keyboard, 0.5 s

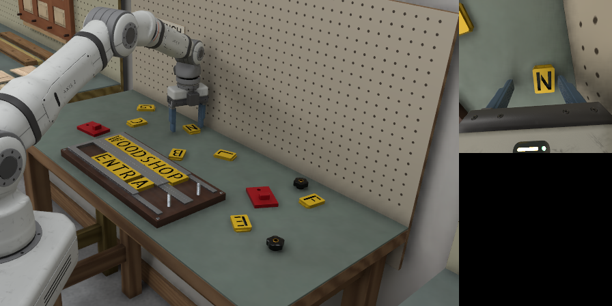R -91 631 1481, 0 100 1, 87 0 49, 80. Base. Camera 651, 2 43 90, 100 -6 0

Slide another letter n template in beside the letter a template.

> f4 x7
